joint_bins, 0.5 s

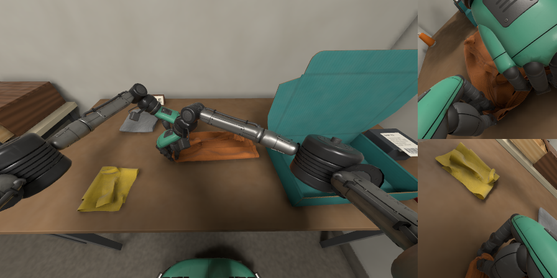R joints 78 9 -77 75 83 -61 -31, 492 142 17, 1 -3 -100, 1 100 -3, 2, tips 15 32 125, 22 48 125, 6 51 127, -13 47 122, -28 49 110. L joints 79 30 -67 53 106 -76 -76, 616 147 18, 0 -4 -100, 0 100 -4, 0, tips 16 -41 125, 22 -54 127, 5 -50 125, -13 -47 122, -28 -49 109. Torso joints 203. Base. Head 0 35. Camera 162 0 452, 70 0 -71, 0 -100 0

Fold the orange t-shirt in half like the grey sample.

132 123 130 127 128 124 134 0 128 128 128 128 128 128 128 128 128 128 128 128 128 128 128 130 134 130 134 129 124 130 0 128 128 128 128 128 128 128 128 128 128 128 128 128 128 128 128 128 128 128 128 128
